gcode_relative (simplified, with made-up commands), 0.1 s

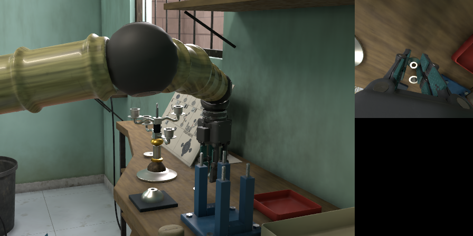R 840 -135 880, -1 -1 -100, 23 -97 0, 26. Camera 282 -1122 1259, 41 89 -20, 91 -41 1

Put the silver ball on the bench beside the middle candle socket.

G91 G1 X1.8 Y0.1 Z-10.8 A0.0 B0.0 C0.0 S20.7
